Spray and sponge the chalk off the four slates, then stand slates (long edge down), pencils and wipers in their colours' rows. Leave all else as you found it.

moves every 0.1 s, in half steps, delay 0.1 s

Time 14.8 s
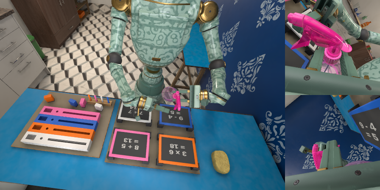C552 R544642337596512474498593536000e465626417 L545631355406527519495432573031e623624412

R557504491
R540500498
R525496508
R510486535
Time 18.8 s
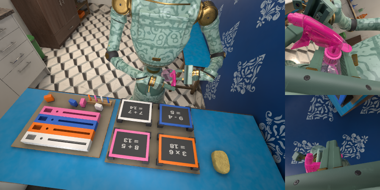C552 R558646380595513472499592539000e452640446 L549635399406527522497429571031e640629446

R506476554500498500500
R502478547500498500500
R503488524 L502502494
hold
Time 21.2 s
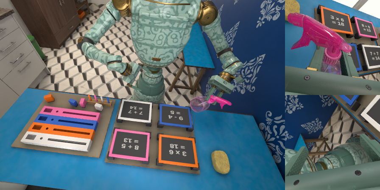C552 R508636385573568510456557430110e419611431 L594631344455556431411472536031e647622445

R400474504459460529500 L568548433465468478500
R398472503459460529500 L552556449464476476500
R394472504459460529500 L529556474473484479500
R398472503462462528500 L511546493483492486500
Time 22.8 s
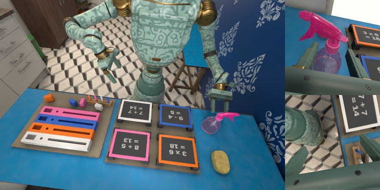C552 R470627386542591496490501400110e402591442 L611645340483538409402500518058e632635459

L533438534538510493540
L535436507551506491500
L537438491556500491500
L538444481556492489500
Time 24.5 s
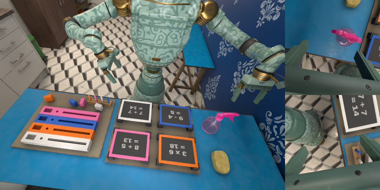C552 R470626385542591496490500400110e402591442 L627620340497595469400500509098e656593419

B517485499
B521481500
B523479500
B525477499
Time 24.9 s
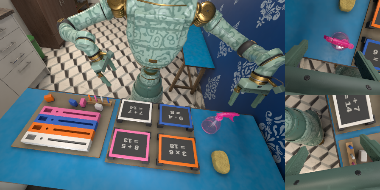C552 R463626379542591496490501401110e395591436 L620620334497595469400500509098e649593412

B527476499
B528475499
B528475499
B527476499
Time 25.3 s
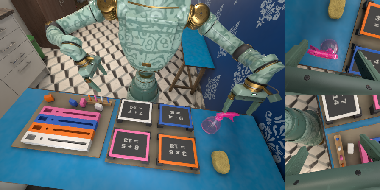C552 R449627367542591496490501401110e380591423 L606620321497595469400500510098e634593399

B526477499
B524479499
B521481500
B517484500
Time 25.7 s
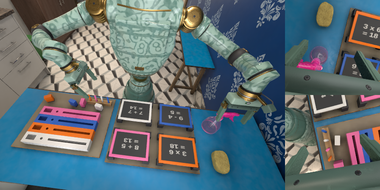C552 R439627358542591496489501401110e372591416 L596620312497595469400500510098e626593391

B513488500
B509492499
B505496500
hold
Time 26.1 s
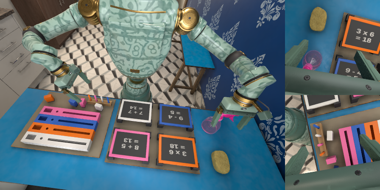C552 R433627353542591496489501401110e366591411 L590620307497595469401500510098e620593385

hold
hold
hold
L501500498501500498500
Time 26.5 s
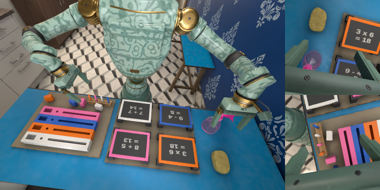C552 R433626353542591496489501401110e366591410 L590620307497595469400500510098e620593385

L502506492504496489500
L505512485507490477500
L507520473514486464500
L507526465517482455500
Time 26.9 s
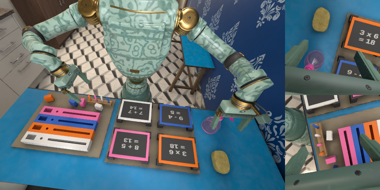C552 R433626353542591496489501401110e366591410 L591621305506596472401508507098e617593381

L512532457517480449500
L515538454517480449500
L520552452515482454500
L527566450512486462500
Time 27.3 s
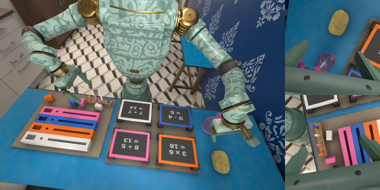C552 R433627353542591496489501401110e366591410 L594630295545589491411545496098e598595362

L532576458505492477500
L538582468499500496500
L541588477492508518500
L538584485486516537500
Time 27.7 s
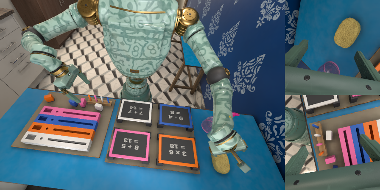C552 R433627353542591496489501401110e366591410 L600644287557582498418556494098e589597358

L530570491481520546500
L518552495480520550500
L507534498482520551500
L501520498482520549500
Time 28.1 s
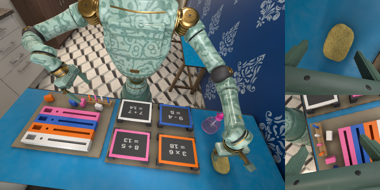C552 R433626353542591496489501401110e366591410 L606659285528594482404529500098e599600366

L499508497483516539500
L499504497488510525500
L498502499494504513500
L500500500498502506500
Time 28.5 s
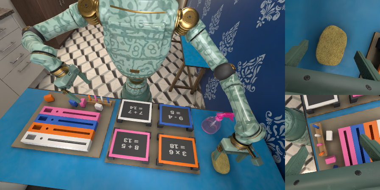C552 R433626353542591496489501401110e366591410 L606662284499595470400502509098e606601373

L502498501
hold
hold
hold
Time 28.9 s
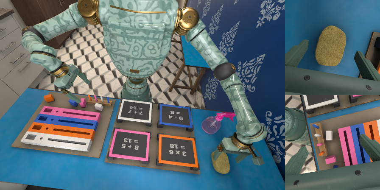C552 R433627353542591496489501401110e366591410 L606662284497595469400500510098e606602373

L499518502
L501538503500502500500
L501548503
L500546500
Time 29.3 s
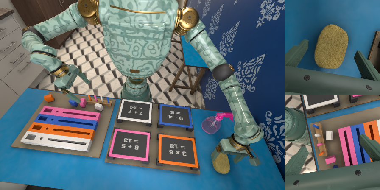C552 R433627353542591496489501401110e366591410 L606669284496595469401500511098e604604372

L500534500
L499520502500500500460
L501508503500500500460
L500500500500500500460
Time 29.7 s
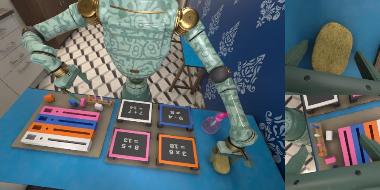C552 R433627353542591496489501401110e366591410 L606674284496595469401500511069e601605371

L500498500500500500476
hold
hold
L499498502500502500504
L495484503500512500500
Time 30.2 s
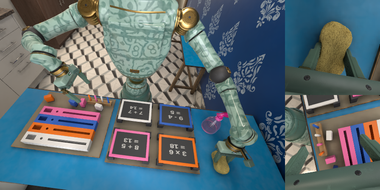C552 R433627353542591496489501401110e366591410 L606674284496595469401500511046e601605372

L491470503499526502500
L476456509499544502500
L457450516501556503500
L438450524501560503500
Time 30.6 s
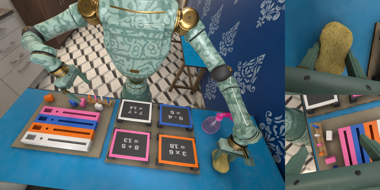C552 R433627353542591496489501401110e366591410 L602667286488595471406499535052e605603373

L423454530501562503500
L412462537501560503500
L404470538501560503500
L397480540502560501500
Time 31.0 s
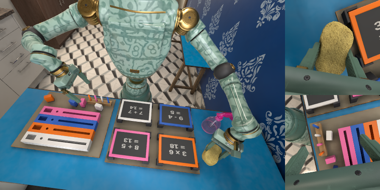C552 R433627353542591496489501401110e366591410 L588659291477595478427498568052e607603375

L396490542502560501500
L399496541502562501500
L406502539500562500500
L423506530498560499500
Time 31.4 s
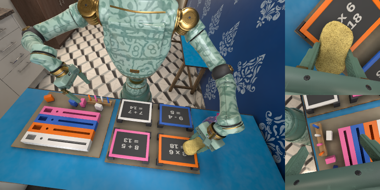C552 R433627353542591496489501401110e366591410 L566656299470595491464498593052e604605374

L444506524498558499500
L468504515500544500500
L484502510500528500500
L494500504499514502500
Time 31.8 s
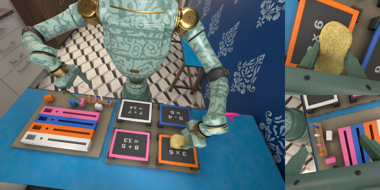C552 R433627353542591496489501401110e366591410 L553657304470595501504500600052e599607370

hold
L500500500500500500500
hold
hold
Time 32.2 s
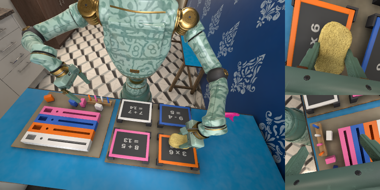C552 R433627353542591496489501401110e366591410 L552658305469595503510500599052e598607370

L501512503
L501526504
L501530504
L501526498
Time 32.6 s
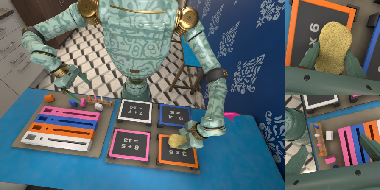C552 R433627353542591496489501401110e366591410 L552661305469595503510500600052e597609370

L494514467
L489508438
L486504420
L487502431
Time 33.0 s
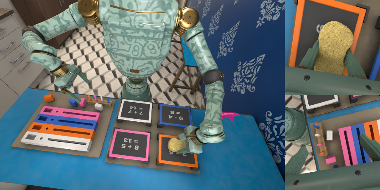C552 R433626353542591496489500401110e366591410 L551664299469595503510500600052e591608365

L492502485
L500502546
L506504580
L505504575
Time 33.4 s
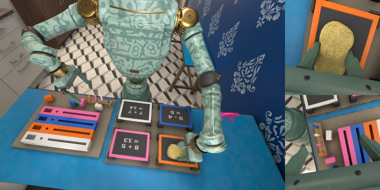C552 R433627353542591496489501401110e366591410 L550664294469595503510500600052e587607363

L496504518
L489504456
L484502426
L482500425
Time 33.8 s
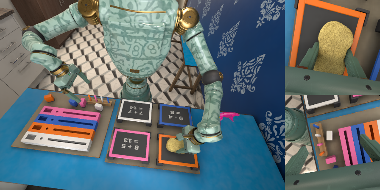C552 R433626353542591496489500401110e366591410 L549664299469595503510500600052e590609365

L476486457
L466474489
L442474504
L419484510498500499500
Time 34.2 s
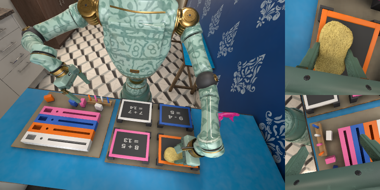C552 R433627353542591496489501401110e366591410 L544661289469595504510500599052e579604357

L406492512
L402496511
L403498513
L403500513
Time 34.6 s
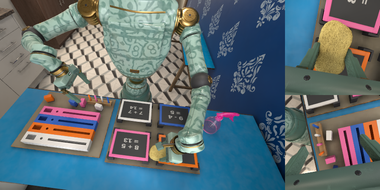C552 R433627353542591496489501401110e366591410 L525659291470595503510500599052e571605355

L401500512
L404500511
L410506511
L420514512
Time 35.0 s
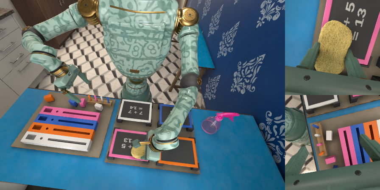C552 R433627353542591496489501401110e366591410 L504659293470595503510500599052e557604354

L445520508
L470522509
L489516534e524526510
L500510565
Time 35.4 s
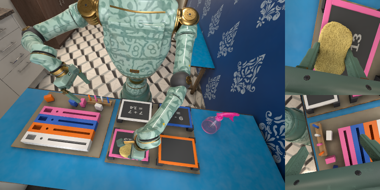C552 R433627353542591496489501401110e366591410 L491663294470595503510500599052e547603354

L505508582
L505506577
L499504523
L492504460
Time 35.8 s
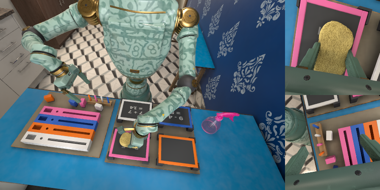C552 R433627353542591496489501401110e366591410 L491663308469595502510501600052e559612359

L486504426
L487504431
L496502486
L504502545
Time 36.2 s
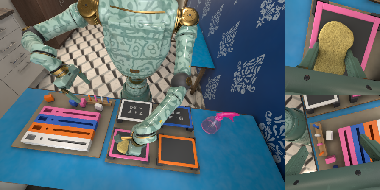C552 R433627353542591496489501401110e366591410 L488664297469595504510499599052e546604354

L507504576
L508504580
L506504554
L503506524
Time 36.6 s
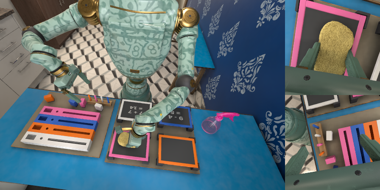C552 R433626353542591496489501401110e366591410 L489663309469595502510501600052e557612359

hold
hold
L505490516
L506478533
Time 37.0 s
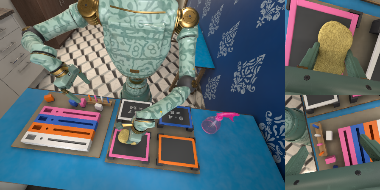C552 R433627353542591496489501401110e366591410 L489664311469595502510501600052e559614360

L509478556
L512482575
L514490588
L512498592
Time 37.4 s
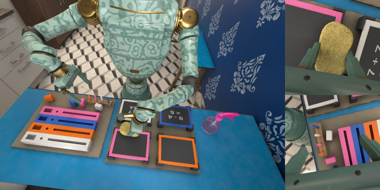C552 R433627353542591496489501401110e366591410 L490659325469595503510500600052e569617363

L512508586
L512518575
L508522553
L507524538
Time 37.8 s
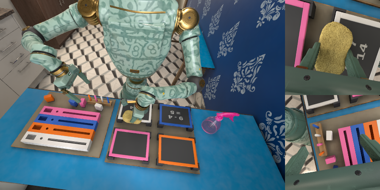C552 R433627353542591496489501401110e366591410 L492661340469595503510500600052e575620368

L508516547
L512508569
L516506581
L515504572
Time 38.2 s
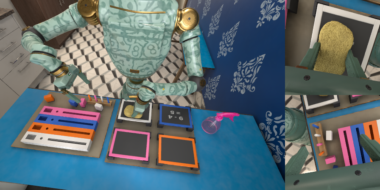C552 R433627353542591496489501401110e366591410 L494663353469595502510501600052e580623373

L507506517
L501506458
L497504425e480492483
L499502426
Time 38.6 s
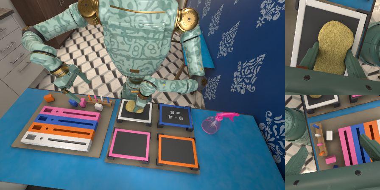C552 R433626353542591496489501401110e366591410 L495664355469595503510500599052e581623373

L506502483498500499500
L512502542
L515504572
L516502574
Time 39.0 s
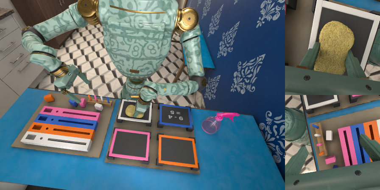C552 R433627353542591496489501401110e366591410 L496664353469595503510501599052e582623374

L522488549
L534476517
L560478496
L583484491e574472524
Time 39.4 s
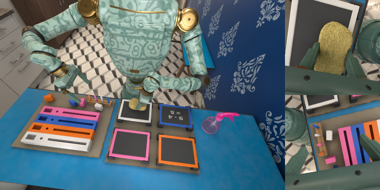C552 R433627353542591496489501401110e366591410 L501661361469595503510501599052e587622376

L595492493e583470537
L597498491
L598500489
L597500491
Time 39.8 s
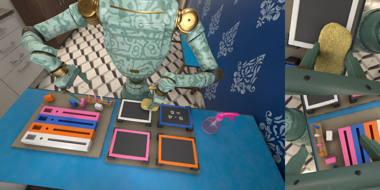C552 R433627353542591496489501401110e366591410 L523659359469595503510500599052e609612386

L597500491
L597500491
L591506491
L578514492
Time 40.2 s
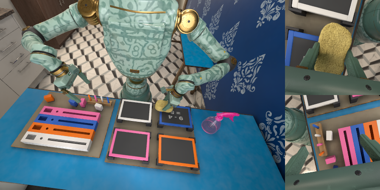C552 R433626353542591496489501401110e366591410 L543659357469595502510501599052e622599396

L556522495
L532524491
L512516464
L502508429501500498500
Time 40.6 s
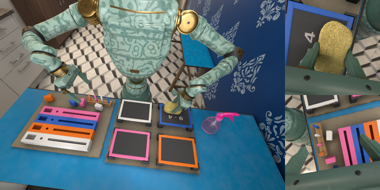C552 R433626353542591496489501401110e366591410 L553663356469595503510501599052e625595399

L497504411
L496504421
L503502484
L512502548
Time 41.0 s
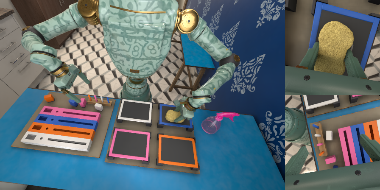C552 R433627353542591496489501401110e366591410 L554664340469595503510500599052e620601392

L515504583
L514504580
L506502521
L498502453
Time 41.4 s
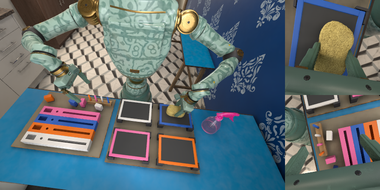C552 R433626353542591496489501401110e366591410 L556664353469595502510501599052e625595399

L493504416
L494502414
L496502448
L496502480
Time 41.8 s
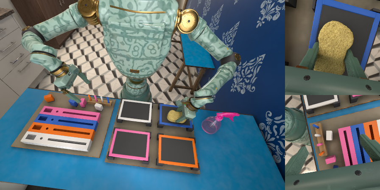C552 R433627353542591496489501401110e366591410 L556664340469595503510500599052e620600392

hold
hold
L499484496505496497500
L504464495514488496500
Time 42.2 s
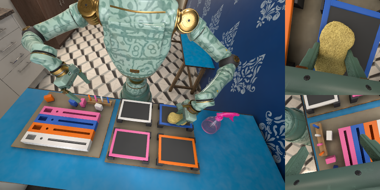C552 R433626353542591496489501401110e366591410 L556663338470595504510499599052e619601390

L510454489527478496500
L519454481537468495500
L533454462541460496500
L547458444536454499500
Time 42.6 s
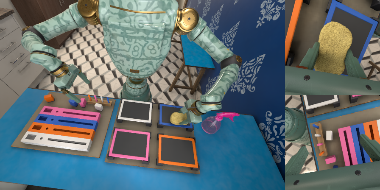C552 R433627353542591496489501401110e366591410 L559654334470594519491477597052e616596382

L556468432527454502500
L562480425518454504500
L566492420510454503500
L566504420504456501500
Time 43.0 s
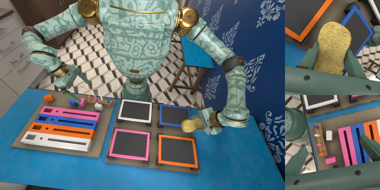C552 R433626353542591496489501401110e366591410 L570648321461589525464460584052e613594376

L567516421497456497500
L570524420492452493500
L571534422489450490500
L569544428483450486500
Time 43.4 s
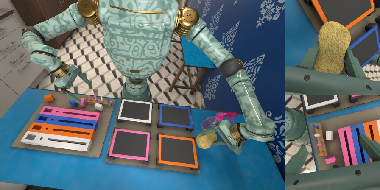C552 R433627353542591496489501401110e366591410 L587652302455589508434461564052e606594368

L563550434481448481500
L559550441479448474500
L551548453481448469500
L543544465481452467500
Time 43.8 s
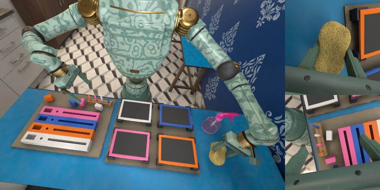C552 R433627353542591496489501401110e366591410 L600662289470594483410478538052e605596368

L531538476484460470500
L519534487487468475500
L506534494492484485500
L503532499496496494500
